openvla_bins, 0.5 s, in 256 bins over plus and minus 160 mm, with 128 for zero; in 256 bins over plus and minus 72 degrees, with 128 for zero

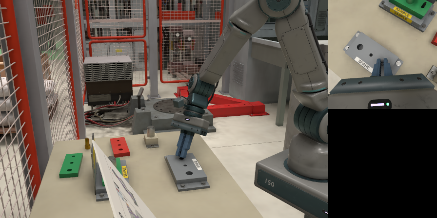R 55 140 967, -29 95 -7, -78 -19 60, 8. Base. Camera 483, -1 -95 -32

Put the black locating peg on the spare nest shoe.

128 128 128 128 128 128 90 128 128 128
